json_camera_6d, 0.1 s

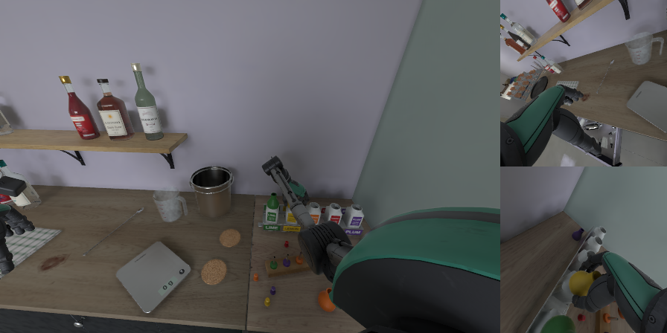R 189 160 771, 0 88 48, 100 0 0, 47, tips 14 15 125, 25 77 126, 7 78 126, -10 42 56, -22 42 51. L -501 170 381, 0 88 48, 58 39 -71, 96, tips 15 12 123, 21 -106 124, 4 -106 125, -13 -107 122, -28 -104 102. Base. Head -36 29. Camera 656, 0 -87 -49
{"right": {"position": [0.189, 0.160, 0.771], "rotation": [0.002, -0.483, 0.876, 1.000, 0.000, -0.002], "gripper": 0.047, "thumb": [0.014, 0.015, 0.125], "index": [0.025, 0.077, 0.126], "middle": [0.007, 0.078, 0.126], "ring": [-0.010, 0.042, 0.056], "little": [-0.022, 0.042, 0.051]}, "left": {"position": [-0.501, 0.170, 0.381], "rotation": [0.812, -0.281, 0.511, 0.584, 0.393, -0.711], "gripper": 0.096, "thumb": [0.015, 0.012, 0.123], "index": [0.021, -0.106, 0.124], "middle": [0.004, -0.106, 0.125], "ring": [-0.013, -0.107, 0.122], "little": [-0.028, -0.104, 0.102]}, "base": [0.000, 0.000, 0.000], "head": [-0.623, 0.504]}

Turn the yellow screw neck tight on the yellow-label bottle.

{"right": {"position": [0.187, 0.160, 0.770], "rotation": [-0.059, -0.482, 0.874, 0.998, -0.030, 0.051], "gripper": 0.049, "thumb": [0.014, 0.013, 0.125], "index": [0.025, 0.078, 0.126], "middle": [0.007, 0.079, 0.126], "ring": [-0.010, 0.041, 0.056], "little": [-0.022, 0.042, 0.051]}, "left": {"position": [-0.501, 0.170, 0.381], "rotation": [0.812, -0.282, 0.511, 0.584, 0.393, -0.711], "gripper": 0.096, "thumb": [0.015, 0.012, 0.123], "index": [0.021, -0.106, 0.124], "middle": [0.004, -0.106, 0.125], "ring": [-0.013, -0.107, 0.122], "little": [-0.028, -0.104, 0.102]}, "base": [0.000, 0.000, 0.000], "head": [-0.622, 0.504]}
